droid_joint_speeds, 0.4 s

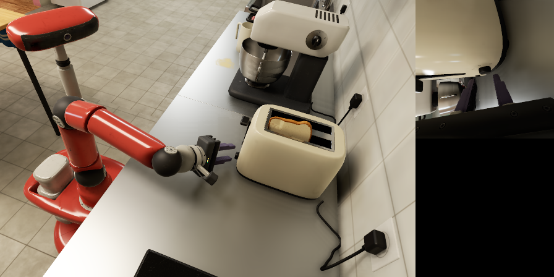R joints 55 4 44 90 67 62 -9, 588 67 945, 60 73 -34, 0 -43 -90, 33. Torso joints 192. Camera 630 -462 1538, -15 68 -72, 94 32 11

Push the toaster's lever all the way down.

[-0.03, -0.29, 0.00, -0.24, -0.59, -0.09, 0.21, 0.70, 0.000]
